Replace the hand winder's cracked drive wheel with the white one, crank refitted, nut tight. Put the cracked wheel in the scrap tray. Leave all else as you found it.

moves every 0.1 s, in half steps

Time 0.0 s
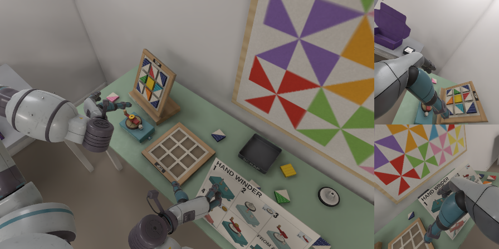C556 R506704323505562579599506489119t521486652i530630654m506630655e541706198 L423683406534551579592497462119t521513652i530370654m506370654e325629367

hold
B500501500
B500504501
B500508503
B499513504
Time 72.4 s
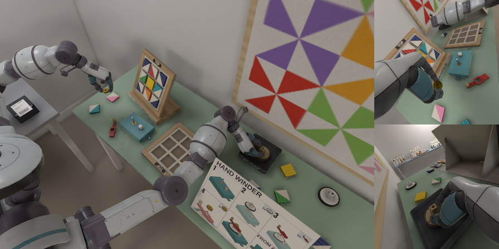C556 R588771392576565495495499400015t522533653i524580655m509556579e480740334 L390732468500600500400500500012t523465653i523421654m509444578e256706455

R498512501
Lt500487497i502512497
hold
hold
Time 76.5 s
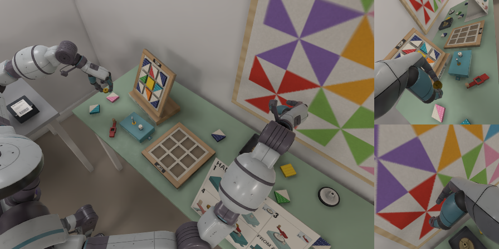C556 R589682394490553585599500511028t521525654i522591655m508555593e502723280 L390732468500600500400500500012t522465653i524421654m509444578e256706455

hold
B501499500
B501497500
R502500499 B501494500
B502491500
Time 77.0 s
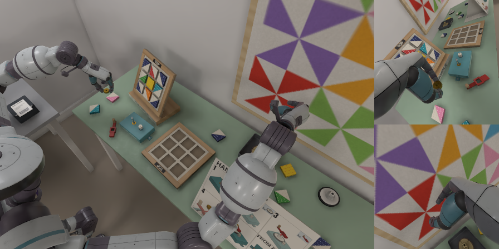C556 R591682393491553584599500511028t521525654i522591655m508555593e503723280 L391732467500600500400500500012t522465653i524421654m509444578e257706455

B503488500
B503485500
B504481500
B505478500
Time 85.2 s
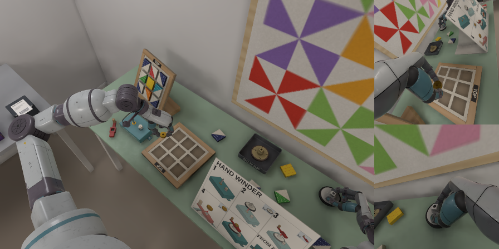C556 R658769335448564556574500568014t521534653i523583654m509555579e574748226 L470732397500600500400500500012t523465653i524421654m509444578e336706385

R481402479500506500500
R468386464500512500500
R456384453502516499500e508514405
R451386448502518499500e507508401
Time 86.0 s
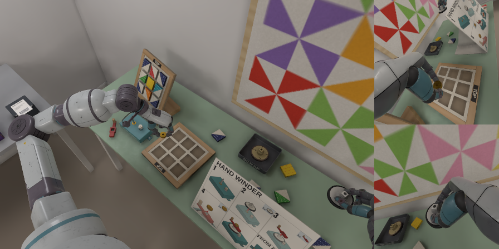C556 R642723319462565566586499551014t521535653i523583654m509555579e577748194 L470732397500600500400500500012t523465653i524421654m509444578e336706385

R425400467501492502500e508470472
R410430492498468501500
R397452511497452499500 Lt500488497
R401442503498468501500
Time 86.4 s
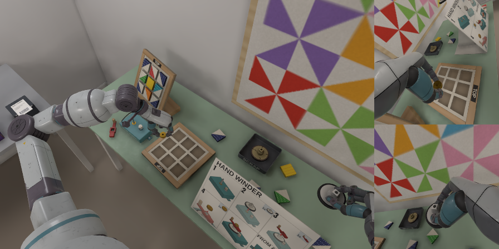C556 R622707316451565558576499565014t521534653i523583654m509555579e578743192 L470732397500600500400500500012t523465653i524421654m509444578e336706385

R414418478499498503500
R430398457501518502500
R443402451503526501500
R464428463501522502500
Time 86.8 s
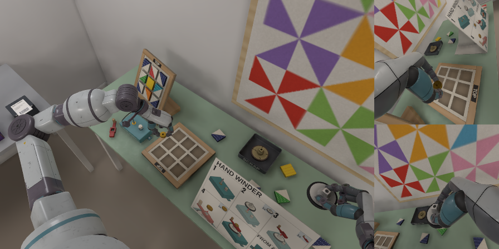C556 R607688309456565562581499558014t521534653i523583654m509555579e579737186 L470732397500600500400500500012t522465653i524421654m509444578e336706385

R479456479501514502500
R492482494501506502500
R499494498
hold
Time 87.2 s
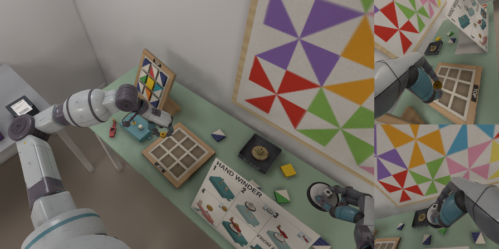C556 R604683307460564565585500553014t521534653i523583654m509555579e580734184 L470732397500600500400500500012t522465653i524421654m509444578e336706385

Rt503515496m500501500
hold
B499501500
B498504500
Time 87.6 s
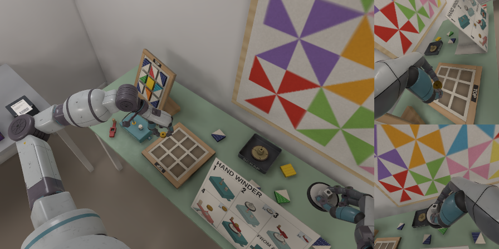C556 R604683307459564565585500553014t522534653i523583654m509556579e579734184 L470732397500600500400500500012t522465653i524421654m509444578e335706385

B497508500
B496512500
B495516500
B494519500
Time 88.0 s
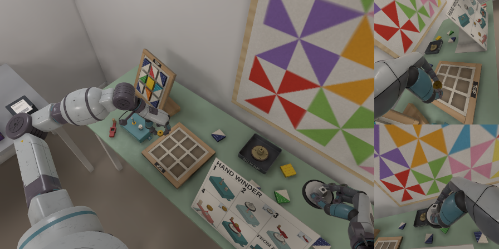C556 R600683309459564565585500553014t522534653i523583654m509556579e575734187 L466732400500600500400500500012t522465653i524421654m509444578e331706388

B492521500
B491524501
B490527501
B489530500
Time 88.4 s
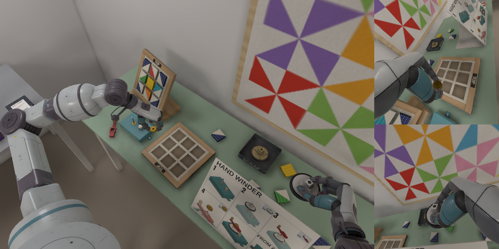C556 R591683315459564565585500553014t522534653i523583654m509556579e567734193 L457732405500600500400500500012t522465653i524421654m509444578e322706393

B489532500
B488534500
B487535500
B486537500
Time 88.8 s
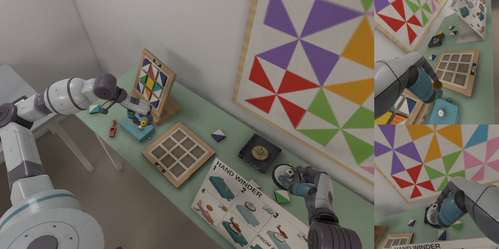C556 R579683324459564565585500553014t522534653i523583654m509556579e554734202 L444732414500600500400500500012t522465653i524421654m509444578e310706402

B486538501
B486539501
B486540500
B486541500
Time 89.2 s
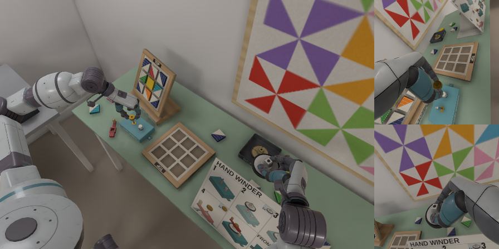C556 R564682334459564565585500553014t522534653i523583654m509556579e539734211 L429732424500600500400500500012t522465653i524421654m509444578e295706411

B486541500
B485540501
B485539501
B486538501
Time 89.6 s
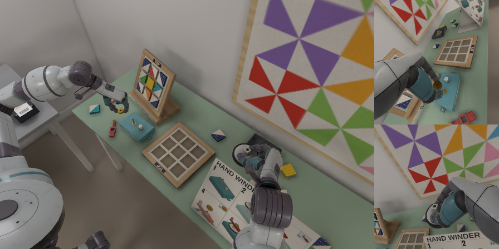C556 R548683344459564565585500553014t522534653i523583654m509556579e524734222 L413732434500600500400500500012t522465653i524421654m509444578e279706421

B487537500
B487536500
B488534500
B489532500
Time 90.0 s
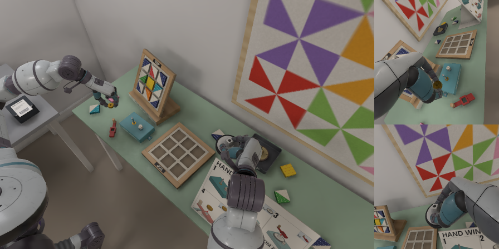C556 R535683353459564565585500553014t522534653i523583654m509556579e511734231 L400732443500600500400500500012t522465653i524421654m509444578e266706430

B489530500
B490528500
B491525501
B492522501
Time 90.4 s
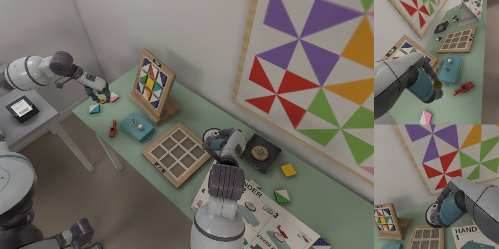C556 R524682360459564565585500553014t522534653i523583654m509556579e500734238 L389732450500600500400500500012t522465653i524421654m509444578e255706437

B493519500
B495515500
B496512500
B497509500
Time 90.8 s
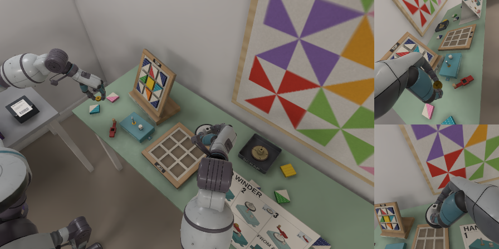C556 R518682365459564565585500553014t522534653i523583654m509556579e494734242 L383732454500600500400500500012t522465653i524421654m509444578e249706441

B498506500
hold
Rt501515496
hold
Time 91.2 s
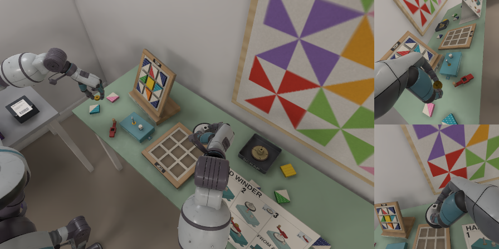C556 R517682366459564565585500553014t522534653i523583654m509556579e493734243 L382732455500600500400500500012t522465653i524421654m509444578e248706442

hold
hold
R496500501
R487510506
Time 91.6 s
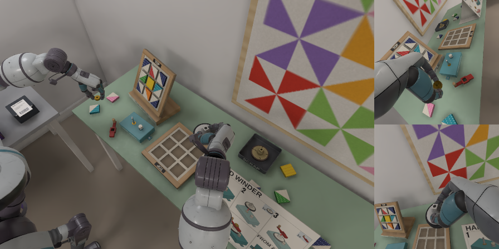C556 R517683365459564565584500553014t522535653i523583654m509556579e493734243 L382732455500600500400500500012t522465653i524421654m509444578e248706442

R472522517
R447542531500498500500
R423560544
R408570555500498500500
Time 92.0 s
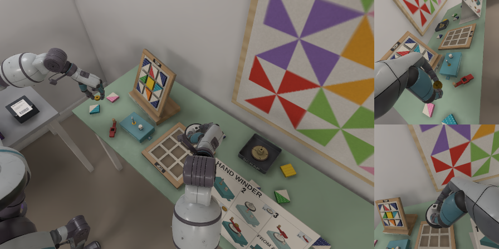C556 R506691371459564564584500554014t522535653i523583654m509556579e492740244 L382732455500600500400500500012t522465653i524421654m509444578e248706442

R401574559
R401574559500496500500
R401574559
R399570562
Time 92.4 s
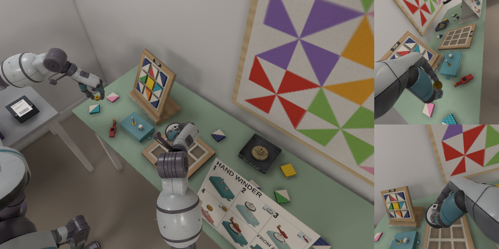C556 R485706384458565564583500555014t522535653i523583654m509556579e489750250 L382732455500600500400500500012t522465653i524421654m509444578e248706442

R401570565e485540548
R402566569
R402564571
R402560576501502502500
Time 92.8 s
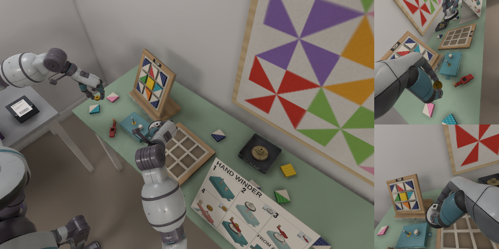C556 R464721399458565564583500556014t522535653i523583654m509556579e485759262 L382732455500600500400500500012t522465653i524421654m509444578e248706442

R403556579e473536585
R406550585500504500500
R408544590500506500500
R407540595500508500500e458526609
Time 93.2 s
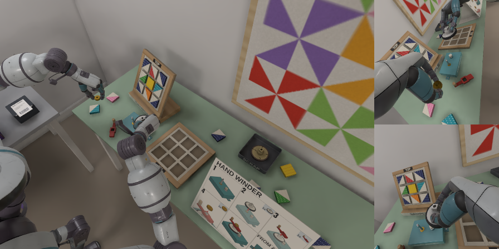C556 R445732417459564565585501553014t522535653i523583654m509556579e478767282 L382732455500600500400500500012t522465653i524421654m509444578e248706442

R409536594500508500500e454518606
R418538587502506499500e451518594
R429544576502506499500e450524578
R456544549e465524542
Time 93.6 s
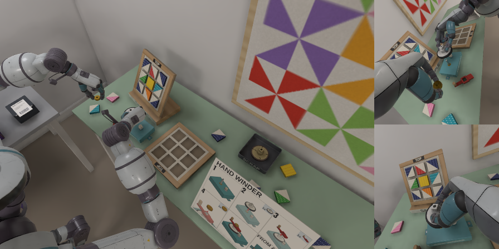C556 R427741436462564567587501549014t522535653i523583654m509556579e469771302 L382732455500600500400500500012t522465653i524421654m509444578e248706442

R481536520e480520510
R501522504e493512496
Re499504496
hold
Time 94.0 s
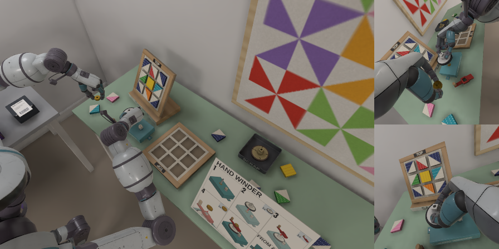C556 R425746438463564567587500549014t522535653i523583654m509556579e466774303 L382732455500600500400500500012t522465653i524421654m509444578e248706442

hold
R499500498
R501500498498502501500
R503500497
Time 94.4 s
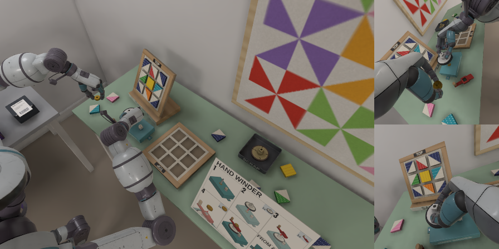C556 R425746438463564567588501548014t522535653i523583654m509556579e466774303 L382732455500600500400500500012t522465653i524421654m509444578e248706442

R501502498
R499508498
R500512500
R500512500
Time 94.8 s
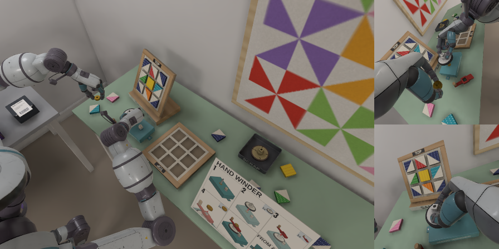C556 R425748438463565567588501548014t522535653i523583654m509556579e466775302 L382732455500600500400500500012t522465653i524421654m509444578e248706442

R500510500
R500510500
R502510499
R502512499
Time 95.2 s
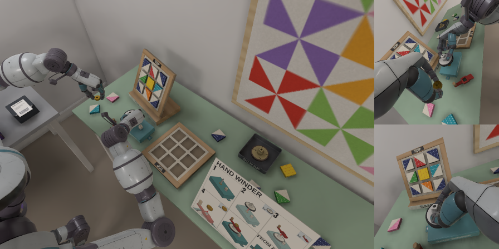C556 R425750438463565567588501548014t522535653i523583654m509556579e465776301 L382732455500600500400500500012t522465653i524421654m509444578e248706442

R500512500
R500512500
R499510498
R498510499
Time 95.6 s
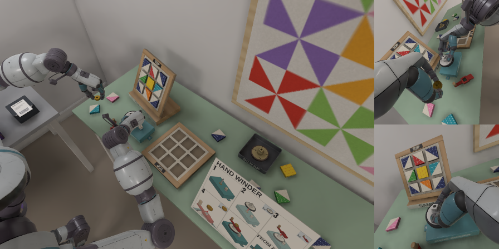C556 R425753438463565567588501548014t522535653i523583654m509556579e465778300 L382732455500600500400500500012t522465653i524421654m509444578e248706442

R498510501
R498512501e503500495
R499512498
R499510498
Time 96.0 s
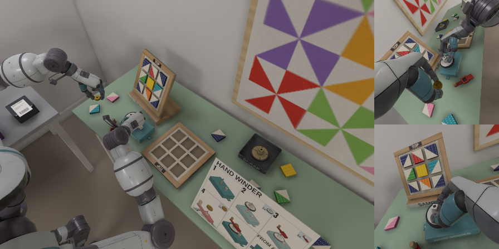C556 R425755438463565567588501548014t521535653i523583654m509556579e465778299 L382732455500600500400500500012t522465653i524421654m509444578e248706442

R500510500
R498512501
R498512499
R499512498
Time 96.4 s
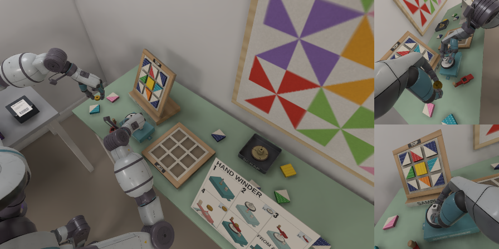C556 R425757438463565567588501548014t521535653i523583654m509556579e464780298 L382732455500600500400500500012t522465653i524421654m509444578e248706442

R500512500
R498512501
R499510498
R499510498
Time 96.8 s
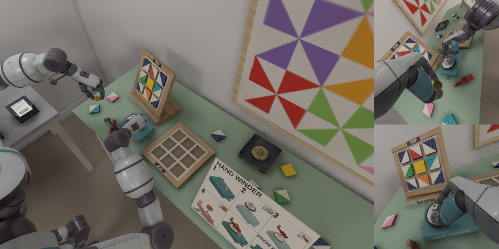C556 R425760438463565567588501548014t521535653i523583654m509556579e463781297 L382732455500600500400500500012t522465653i524421654m509444578e248706442

R500512500
R498512501
R499512498
R499510498
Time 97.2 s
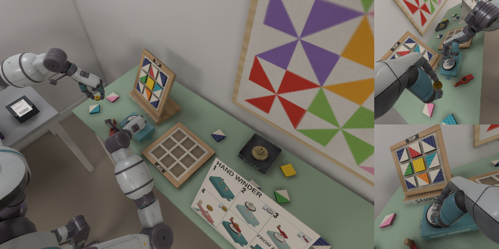C556 R425762438463565567588501548014t522535653i523583654m509556579e463783296 L382732455500600500400500500012t522465653i524421654m509444578e248706442

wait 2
Rt501507499i501492499
R499502498t499500500i500499500
R501502498t500499500i500501500
R503500495
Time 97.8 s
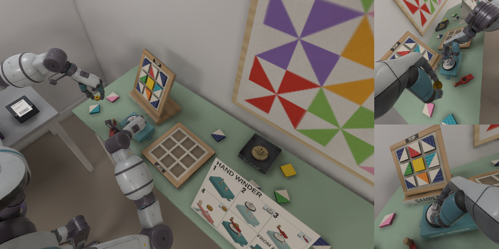C556 R425763438463565567588501548016t522534653i523585655m509556579e463783296 L382732455500600500400500500012t522465653i524421654m509444578e248706442

R507488488t500499500e512488492
R511470476500502500500t500499500i500500499
R516440456500514500500t499495500i499504500m500500501
R511422440500530500500t500492500i499506500m500499506e508480519
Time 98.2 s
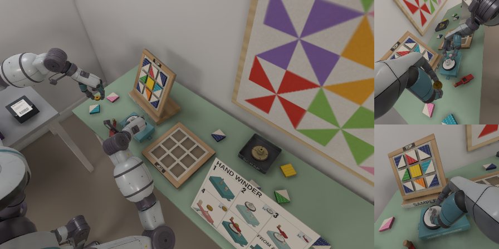C556 R428754431468564569591501542020t522531653i523588654m509556579e465781294 L382732455500600500400500500012t522465653i524421654m509444578e248706442

R473430439500548500500t499493500m500500507e482486560
R433460445499558498500m500500507e450500597
R399508457499548498500m500500507e430520594
R385548472499532498500t500499500m500499506e426530572
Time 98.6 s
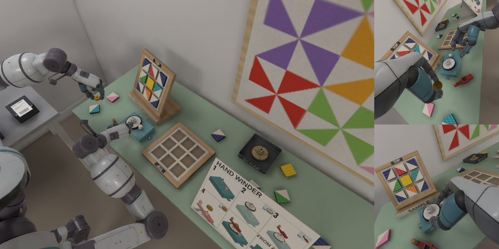C556 R414750420493564577600500509027t521525653i522591654m509555589e457781308 L381732455500600500400500500012t522465653i524421654m509444578e248706442

R388568481498518501500m500499505e430536550
R400568488498512501500m500500502e420550532
R424554491m500500502e415562515
R451534496m500500501e428554503
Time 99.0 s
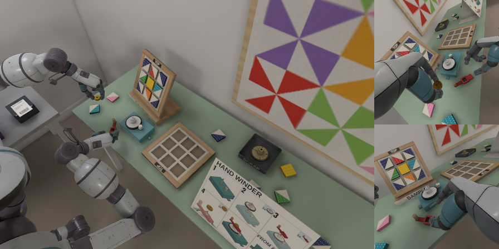C556 R396762418499564577600500502027t521525653i522591654m509555593e441791315 L382732455500600500400500500012t522465653i524421654m509444578e248706442

R477516499500502500500e458530500
Re484510501
R500500500500500500500
hold
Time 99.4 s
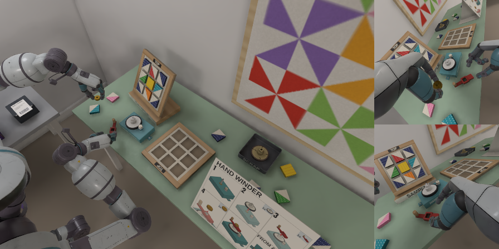C556 R394763418499564577600500501027t521525653i522591654m509554593e436795315 L382732455500600500400500500012t522465653i524421654m509444578e248706442

R499502502
R499512511
R501524525t500501500
R501540546t500505500i500496500
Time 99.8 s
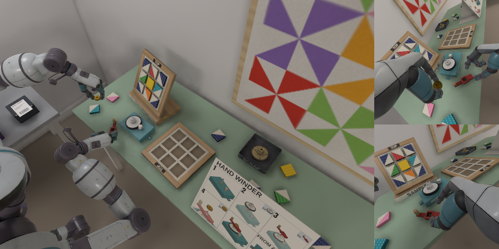C556 R394767421499564577600500501027t521525653i522591654m509554593e435796315 L382732455500600500400500500012t522465653i524421654m509444578e248706442

R501552558t500508500i500493500e502494506
R499546551t500504500i501491500e511484509
R500528534t500503500i500496500e520478511
R500512515t500502500i501496500e515484508
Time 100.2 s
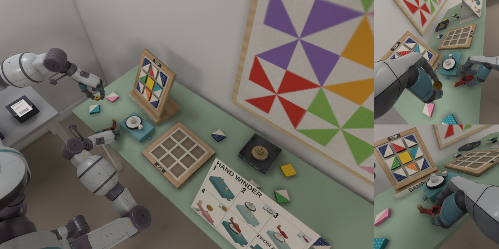C556 R395775431500564577600500501017t522531653i523583654m509554593e436794316 L382732455500600500400500500012t522465653i524421654m509444578e248706442

Rt500503500i500502500
Rt500499500i500501500
Rt500503499i500496499m500500498
R500500500t500507498i501491498m500499496
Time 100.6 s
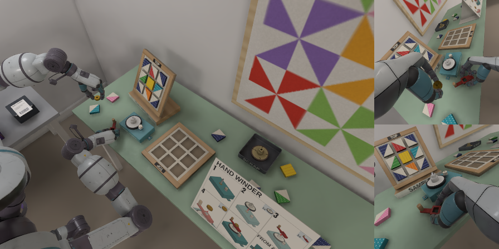C556 R394775431499564577600500501015t522533653i523583654m509555592e437793317 L382732455500600500400500500012t522465653i524421654m509444578e248706442

Rt500508498i501491498
Rt500508499m500500496
Ri501492499m500500496
Rm500500496
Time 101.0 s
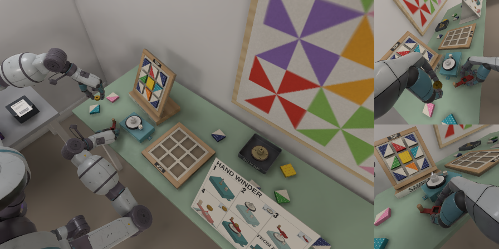C556 R394775431499564577600500501014t521534653i523582654m509554587e437793317 L382732455500600500400500500012t522465653i524421654m509444578e248706442

Rt501509498i501490498m500500496
R500498500t501511498i501489498m500500496
R500484500i502488497m500500496e515476514
R501462498500498500500m500500496e533454526
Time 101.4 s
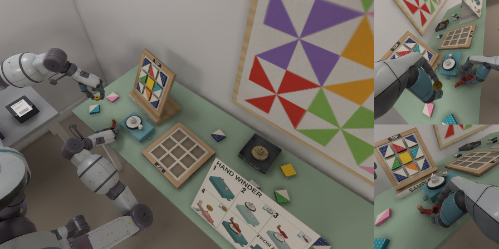C556 R394773431499564577600500501013t521534653i523581655m509554582e438792318 L382732455500600500400500500012t522465653i524421654m509444578e248706442

R506428486499490498500t502513497i502487497m500501497e544448520
R515404473498480499500t502515496i502486496e549454504
R543398475498472501500t502516496i502485496m500501499e565456479
R574410490500470500500t502516496m500501499e577458458
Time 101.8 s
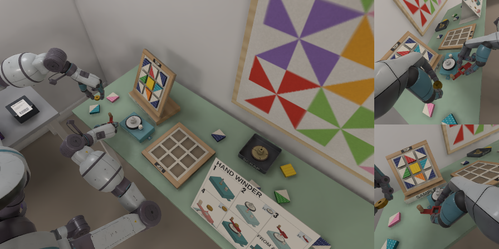C556 R400754427488565575599500516013t521534653i523581655m509555579e449781319 L382732455500600500400500500012t522465653i524421654m509444578e248706442

R600434520500480500500e570460460
R609456544e550466472
R600488554501500502500e533480478
R581512547502502501500e520494475
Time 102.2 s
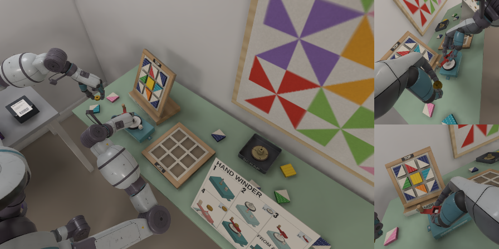C556 R421747435483565574598501522014t521534653i523581655m509556578e460774313 L382732455500600500400500500012t522465653i524421654m509444578e248706442

R550530527e508510477
R519534509e500516479
R502528501
R500510500
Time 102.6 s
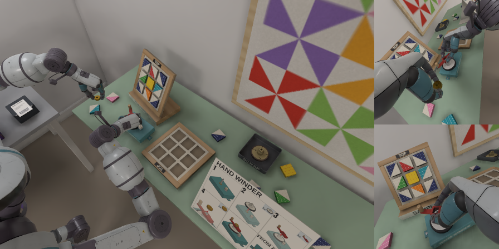C556 R425752437483564575598500522014t521534653i523581655m509556578e461776308 L382732455500600500400500500012t522465653i524421654m509444578e248706442

hold
hold
R500500500500502500500
R502500499503504503500
R504502499506504507500
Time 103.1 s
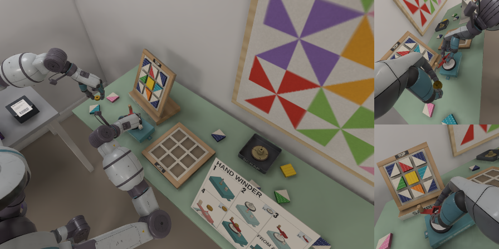C556 R425752437484563576598501520014t521534653i523581655m509556578e461777308 L382732455500600500400500500012t522465653i524421654m509444578e248706442

R504506499
R501510498
R500510500
R498512501
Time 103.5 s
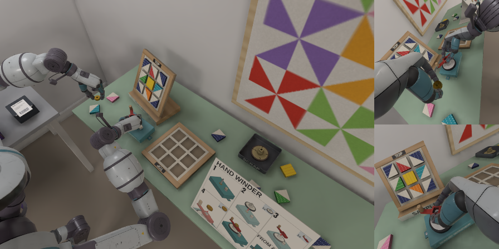C556 R426754437483562577598503519014t521534653i523581655m509556578e460779307 L382732455500600500400500500012t522465653i524421654m509444578e248706442

R498510501
R500510500
R502510499e502502493
R500512500e502502493
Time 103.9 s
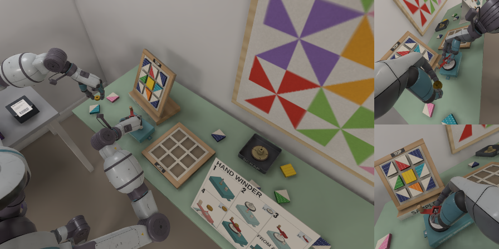C556 R426757437483562577598503519014t521534653i523581655m509556578e459780306 L382732455500600500400500500012t522465653i524421654m509444578e248706442

R500512500e500504494
R500512500e498506494
R500512500t503516496e498506494
R498514501e498506494
